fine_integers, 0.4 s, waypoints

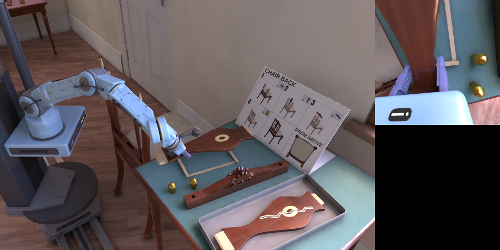R 748 -292 803, 52 22 -82, 38 -92 0, 48. Base. Camera 756 -1164 1645, -1 78 -62, 100 1 0
74786,-29230,80309,-28348,-5649,-8791,4770,0,0,0

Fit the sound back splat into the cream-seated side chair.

72282,-28652,84598,-26173,-6617,-10331,3859,2,-3,0
